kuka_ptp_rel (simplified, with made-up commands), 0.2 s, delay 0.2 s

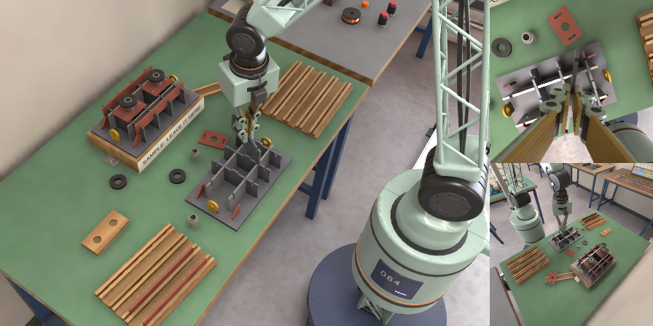R joints 79 14 130 -3 36 41, 121 -507 974, -2 -1 -100, -89 46 2, 5. Torso joints 21. Base. Camera 878 -60 2001, -52 -31 -80, -54 84 3

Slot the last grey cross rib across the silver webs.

PTP_REL {A1 -4.14, A2 0.50, A3 -0.68, A4 0.06, A5 -0.11, A6 -4.28}
GRIP(0.0)
